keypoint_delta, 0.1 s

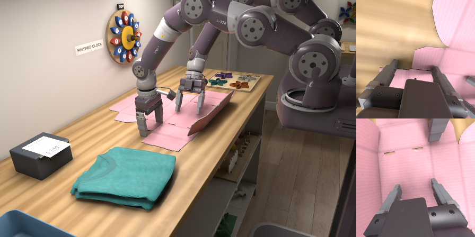R 25 472 1055, -20 88 -42, -91 0 42, 80. L -111 475 930, 3 100 7, 48 -8 87, 94. Base. Camera 492, -1 43 90, 100 3 0

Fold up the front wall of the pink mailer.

R503507496505500499496500501 L504503495503499505502501496 B500500500
